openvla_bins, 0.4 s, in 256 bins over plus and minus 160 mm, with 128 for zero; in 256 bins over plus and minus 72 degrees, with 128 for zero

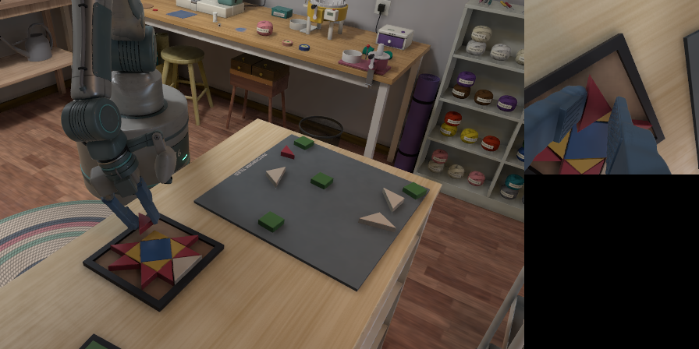R -234 89 938, 27 74 61, 93 -36 3, 27. Base. Camera 676, 6 -82 -57

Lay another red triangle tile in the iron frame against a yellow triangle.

127 128 127 128 129 129 66 128 128 128
